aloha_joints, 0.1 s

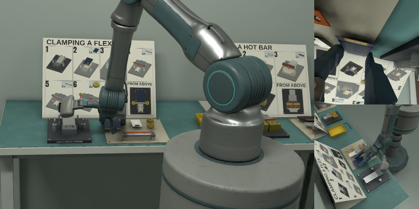R joints -29 58 112 37 -45 -3, 639 217 28, 79 -4 -61, 10 99 6, 57. Torso joints 286. Camera -1053 498 727, 90 -25 -34, -24 -97 7
[-0.505, 1.013, 1.958, 0.644, -0.782, -0.056, 0.63, 0.286]

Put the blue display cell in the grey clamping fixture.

[-0.505, 0.993, 1.969, 0.650, -0.774, -0.063, 0.50, 0.286]
